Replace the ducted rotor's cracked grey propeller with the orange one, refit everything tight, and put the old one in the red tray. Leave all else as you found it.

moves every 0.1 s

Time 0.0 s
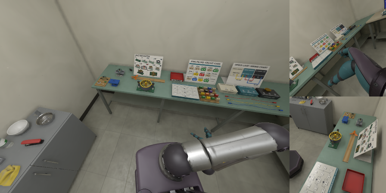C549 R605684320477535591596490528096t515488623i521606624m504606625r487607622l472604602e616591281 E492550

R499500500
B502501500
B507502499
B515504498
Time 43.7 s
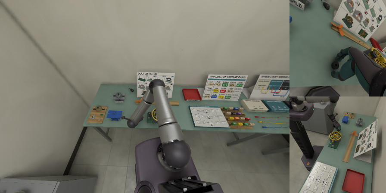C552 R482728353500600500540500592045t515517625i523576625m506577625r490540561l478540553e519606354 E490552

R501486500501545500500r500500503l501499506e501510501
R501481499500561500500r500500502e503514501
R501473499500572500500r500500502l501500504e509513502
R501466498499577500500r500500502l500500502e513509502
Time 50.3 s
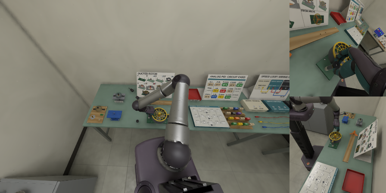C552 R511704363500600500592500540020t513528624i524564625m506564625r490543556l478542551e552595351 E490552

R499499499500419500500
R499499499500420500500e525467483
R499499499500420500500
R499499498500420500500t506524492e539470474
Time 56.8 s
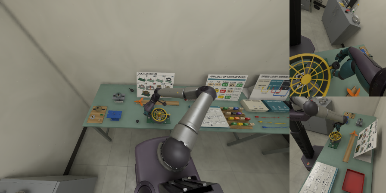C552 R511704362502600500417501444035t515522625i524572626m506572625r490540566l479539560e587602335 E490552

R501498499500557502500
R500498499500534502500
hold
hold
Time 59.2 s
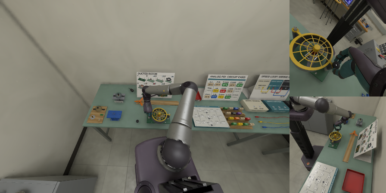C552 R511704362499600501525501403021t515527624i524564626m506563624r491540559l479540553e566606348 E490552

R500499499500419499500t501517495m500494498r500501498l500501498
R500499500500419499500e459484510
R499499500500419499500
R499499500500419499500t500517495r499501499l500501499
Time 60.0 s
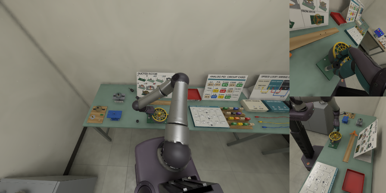C552 R511704363500600500595500530021t514528624i524564626m506564625r490542556l478542551e550592351 E490552

R499499499500420500500e515468486
R499499498500420500500
R499499498500420500500e531470479
R499499498500419500500
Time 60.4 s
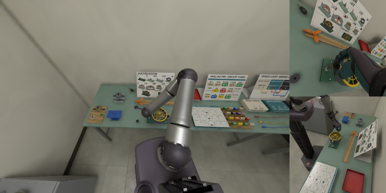C552 R511704363500600500530500595021t512527624i524563625m506563625r490543556l478542551e555582347 E490552

R499499498501419500500t504518495e546476472
R499499498501419500500
R499499497501419500500
R500499497500419500500
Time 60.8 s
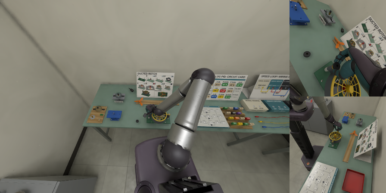C552 R510704363500600500447500585021t512525624i523561625m506562624r490543556l478542551e568575338 E490552

R501499497500419500500
R502499498500419500500t506520495i499494498m500496498e570549472
R503499499501420500500
R503499499501420500500
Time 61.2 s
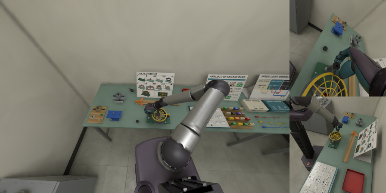C552 R510704362501600500401501515022t514526624i524562625m505562624r490543556l478542551e587586329 E490552

R502499500500421501500
R501499500499420501500
R500499500498420501500
R500499500498420500500i498490497
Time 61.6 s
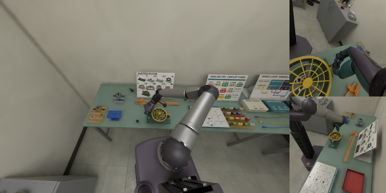C552 R511704362501600501418501443021t515527624i524564625m505563624r490543556l478542551e587600335 E490552

R499499499499420500500
R499499499499420500500
R499499500499424499500
R499499500499444499500
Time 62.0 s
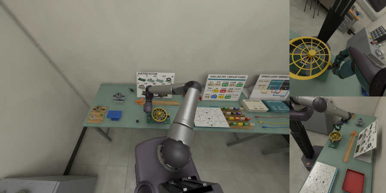C552 R511704362500600501498501400021t516527624i523564625m505563624r490543556l478542551e570603346 E490552

R499499500499467499500t500518495i499490497
hold
hold
hold
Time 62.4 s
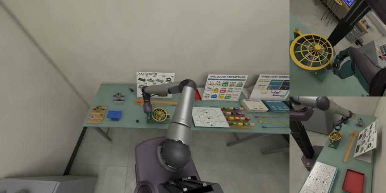C552 R511704362500600500517500401021t515528624i524564625m505563624r490543556l478542551e563602349 E490552

hold
Rt500513497i499492498m500496499
R499499499500503500500t500504499i500497499m500498499e504504499
R499499499500512500500t500499500i500501500m500501500
R500500499500525500500t500497500i499503500m500503500
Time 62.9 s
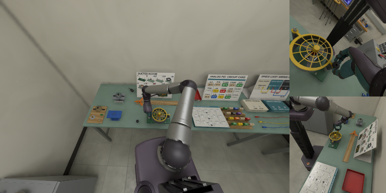C552 R511704362500600500511500401024t515526624i525566626m505565625r490543556l478542551e564603349 E490552

R500500499500544500500t500495500i499505500m500505500
R501500499500561500500t500494500i499507500m500506500r500498504l500499504
R501499499500572501500t500497500i500505500r500499503l500499503e555497469
R501499499500577501500i500502500r500498506l501498505
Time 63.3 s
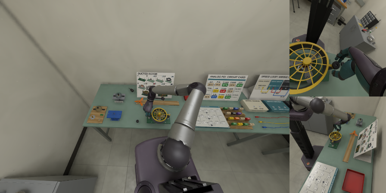C552 R511704362501600501451501413036t515521624i524572626m506571625r490542559l478541554e575603343 E490552

R501498499500580501500t500501500m501501501l500500503
R501498499500581501500l500500503
R500498499500581501500r500500502l500500503
R500499499500581501500r500500502l500500502
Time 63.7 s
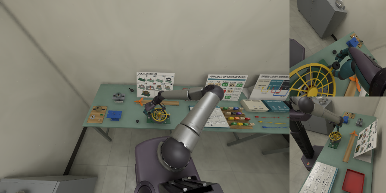C552 R510704362501600500402501479035t515522624i524572626m506571626r490540563l478540558e589597332 E490552

R500499499500581501500r500500502
R500499499501581501500r500500502l501500501
R500498499501581501500r500500502e441445519
R502498500502581501500
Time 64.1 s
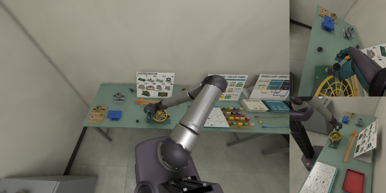C552 R509704362500600498414501551036t515521625i524572626m507571626r490540566l479540559e582580332 E490552

R505498500502582499500l500499501
R507499499501581498500e431492531
R507499498501581497500e436505531
R507500497500581497500e443515528
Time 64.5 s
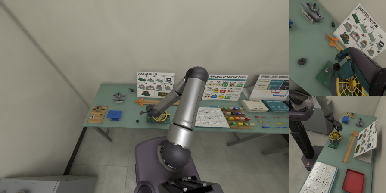C552 R510703363497600500494500600036t515521625i524572626m507571626r490540566l479539560e562575341 E490552

R505500495499580497500e450522525
R503500495499580497500e458526522
R501500494499580498500e468529519
R500500494499581498500e477532517
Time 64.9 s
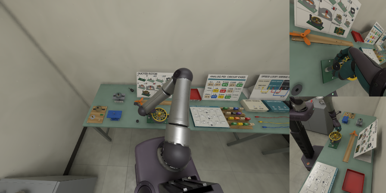C552 R511703363499600501572500570035t515521625i524572626m507571626r490540566l479539560e550582348 E490552

R499499495499581499500
R499499495498581499500
R499499496498580500500
R499499496499580500500
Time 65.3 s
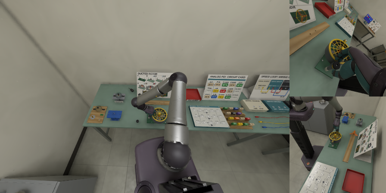C552 R512704362500600501600500491035t515522624i524572626m507571626r490540566l479539560e547591351 E490552

R499499497499580500500e521527502
R499499498499581501500
R499500499499581501500
R500500500499581501500
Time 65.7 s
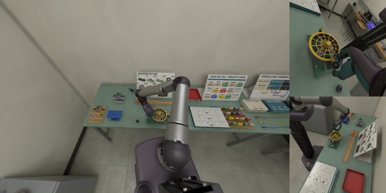C552 R511704362500600501567501426035t515522624i524572626m507571626r490540566l479539560e554599351 E490552

R500500500499581501500
R500499500500581501500
R500499500500581501500
R501499500500581501500
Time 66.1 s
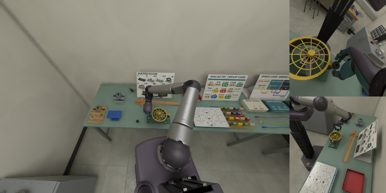C552 R511704362501600501477501403035t515522624i524572626m507571626r490540566l479539560e568602346 E490552

R501499500500581501500e561498464
R501499500500581501500e563499457
R500499500500581501500e559497454
R500498499500577502500e549492456
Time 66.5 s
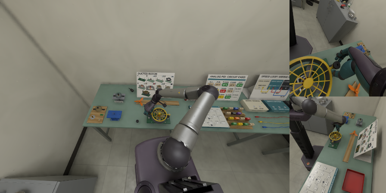C552 R511704362502600500411502454035t515522624i524572626m507571626r490540566l479539560e587601335 E490552

R499497499500557502500
R499497499500534502500
hold
hold
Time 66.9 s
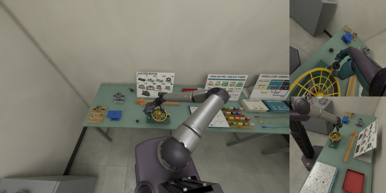C552 R511703362500600499400500491035t515522624i524572626m507571626r490540566l479539560e594598328 E490552

hold
hold
R500499499501500500500t500505500i500494500m500494500
hold
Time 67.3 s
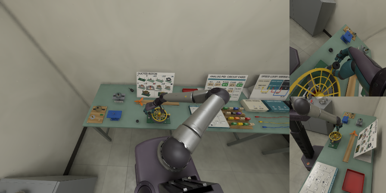C552 R511703362500600500400500492030t515524625i524569626m507568626r490540566l479539560e594597327 E490552

Rt500505500i500494500m500494500
R500500499500498500500t500500499i500494500m500494500
R500500499500488500500i500494500m500494500
R500500499500475500500t500504499i500498499m500498498
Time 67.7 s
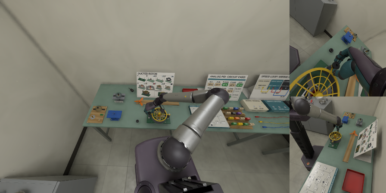C552 R511703362500600500401500486024t515524624i524564626m507563627r490540566l479539560e594598327 E490552

R501500499500456500500t501512498i499496498m500496497r500500498l500500498
R501500499500439500500t501518496i499493497m499494496r500500497l501500497
R500499499500428500500t501518496i499491498m499492497r500500497
R500499499500423500500r500500497l501501497
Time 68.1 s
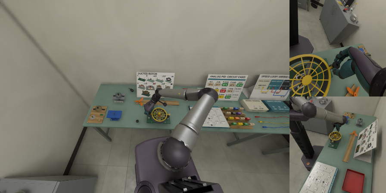C552 R511703362500600501428501431021t515528624i524565626m506563625r490540563l479539557e588605334 E490552

R500499499499421499500i498491497r500500497
R500499499499420499500r500500497l500500498
R500499499499420499500r500500497l500500498
R500499499500420499500
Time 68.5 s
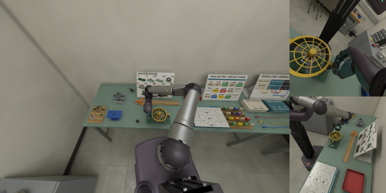C552 R511703362499600501504501400021t515528624i523565625m506563625r490540559l479540554e571607346 E490552

R500499499500419499500r500501497l500501498
R500499499500419499500
R500499500500419498500e461482510
R500499500500419498500r499501499l500501498
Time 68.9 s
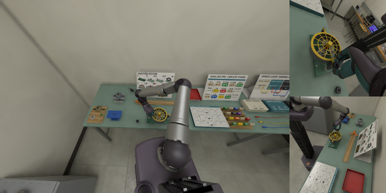C552 R511703362499600500578501438021t515528624i523565625m506563625r490541557l479541552e557603351 E490552

R499499500501419499500
R499499500501419499500e483474499
R499499500500420499500r500502499
R500499499500420499500
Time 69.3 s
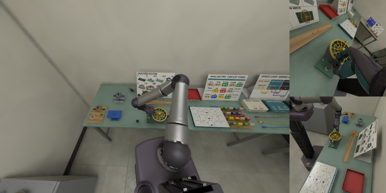C552 R511703363500600500598500519021t514528624i523565625m505563625r490543556l478542551e551595352 E490552

R500499499500420499500e507468490
R500499499500420499500
R500499499501420500500e524468483
R499499499501420500500e532469479
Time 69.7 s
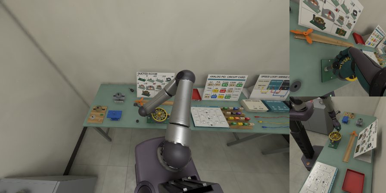C552 R511704363500600500550500587021t514527624i523564625m505563625r490543556l478542551e554585348 E490552

R499499498501420500500
R499499498501419500500e545475470
R499499498501419500500
R499499498500419500500e557492466
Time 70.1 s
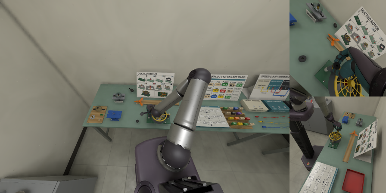C552 R510703363499600500467500594022t513526625i523562625m505562625r490543556l478542551e565577340 E490552

R500499497500419500500
R501499497501419500500
R502499498501419500500t504519495i500495499m501495498
R503500499501420500500e549556485
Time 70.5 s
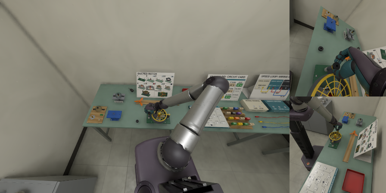C552 R510703362500600500407500536022t513525625i523562625m506562625r490543556l478542551e583581330 E490552

R503499499501420500500
R502499500500420500500
R501499500499420500500t503519495i499494498
R501499500499420500500
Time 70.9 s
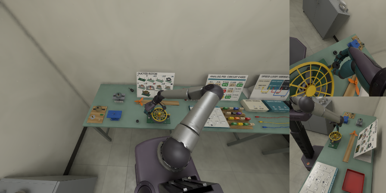C552 R511703362501600502412502453021t514527624i524564625m507563625r490543556l478542551e588596332 E490552

R500498500498420500500
R500497500498420500500t503517495i498491497m499493497
R499497500498420499500
R499497500499424499500e444504529
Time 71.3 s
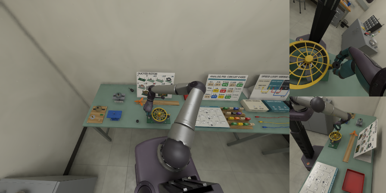C552 R511703362500600501478501402021t515528624i524564625m506563625r490543556l478542551e574601344 E490552

R499497500499444499500
hold
hold
Rt501512497i499493499m501495499
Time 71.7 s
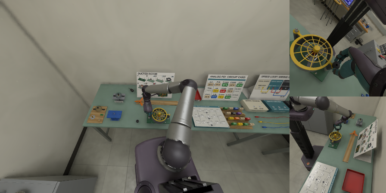C552 R511702362500600501516501401021t515528624i524564625m506563625r490543556l478542551e564602348 E490552

hold
Ri499493498
R499499499500501500500
R500495499500507500500
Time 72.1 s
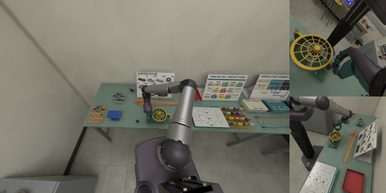C552 R511702362500600500516500401022t515528624i524565626m507564626r490543556l478542551e564602349 E490552

R500490499500517500500
R500483499500536500500
R499480499500553501500
R490482503500566501500e543490476
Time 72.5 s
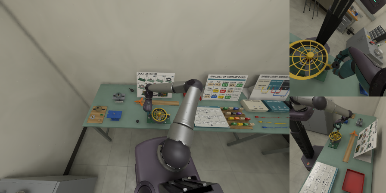C552 R511699362501600501487501401022t515528624i524565625m507564626r490543556l478542551e570599345 E490552

R478487507500573501500t502513496i499492498m499493497e539490476
R463492512500575501500t502515496e527492482
R453497516500576501500t502517495i498490497m499492496
R448504518500577501500m500492497
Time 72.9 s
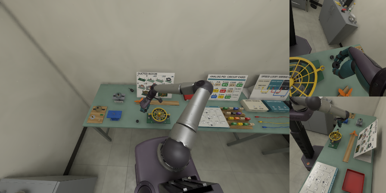C552 R500696366501600501416501446021t515528624i524564625m506563625r490543556l478542551e579596340 E490552

R448514518500577502500
R454528515500577502500m500493497
R462540511501577502500
R474548508501577502500e408476528
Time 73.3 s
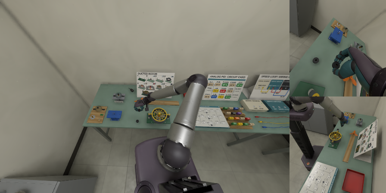C552 R485705370501600498403501525021t515528624i523564625m506563625r490543556l478542551e569588343 E490552

R484551507502574501500e400493528
R495549506503561500500e415511523
R502546504503546498500e437524518
R504539501503528498500
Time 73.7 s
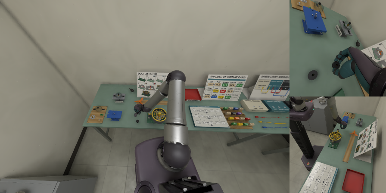C552 R483720372499600499437500577021t515528624i523564625m506563625r490543556l478541551e544588351 E490552

R503532500
R502523499
R501516499
R501511499
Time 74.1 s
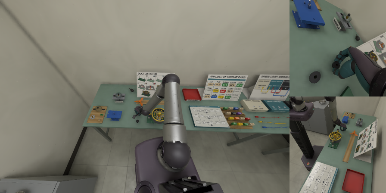C552 R483727372500600500443500582021t515528624i523564625m506563625r490543556l478542551e539596353 E490552

R501507499
R500504499
hold
hold
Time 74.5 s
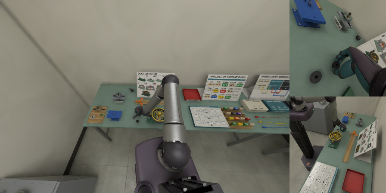C552 R483729372500600501443499582021t515528624i523564625m506563625r490543556l478542551e538597354 E490552

R501500499
hold
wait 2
Rt501513497i499493498m500495498
Rt500504499i500498499m500498499
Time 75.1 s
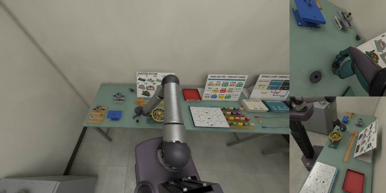C552 R483729372500600501443499582021t515528624i523564625m506563625r490543556l478542551e538598354 E490552

Rt500499500i500501500m500501500
R501498499t500497500i500503500m500503500
R500495499t500495500i500505500m500505500
R500490499t500493500i500508500m500509500r500498503l500499504
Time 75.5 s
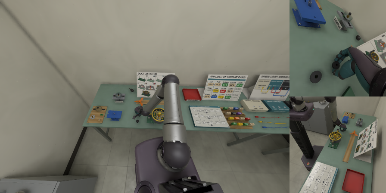C552 R483729372500600501443500582028t515524624i524568625m506567625r490543556l478542551e538597354 E490552

R500479500t500496500i500505500m500507500r500497504l500499503
R501466499500501500500m500503500r500498507l501498505
R503450498501506500500l500500503
R506436497504514501500r500499503l500500503
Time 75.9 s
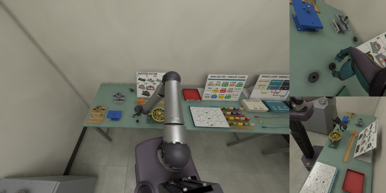C552 R483720372500600501444499583038t515520624i524573625m506573625r490540563l478540556e538588351 E490552

R513429495509530503500r500500502l500500502e490439476
R523429491513545505500r500500502
R540441487516558508500l500500501
R557457483518566512500r500500501l501500501
